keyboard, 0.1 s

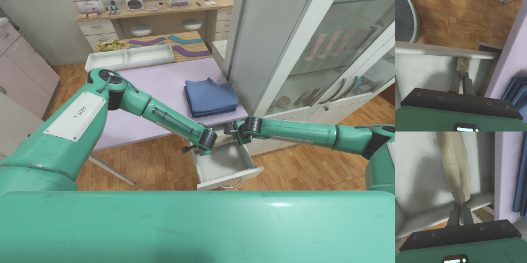R 208 667 407, -9 94 34, -25 -35 90, 10. L 15 674 354, -9 93 35, -23 -36 90, 9. Base. Head 0 56. Camera 1488, 0 83 55, 100 0 0

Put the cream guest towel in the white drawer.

R> d3 f9 s9 k1 x4 L> d3 f6 s9 k1 x4
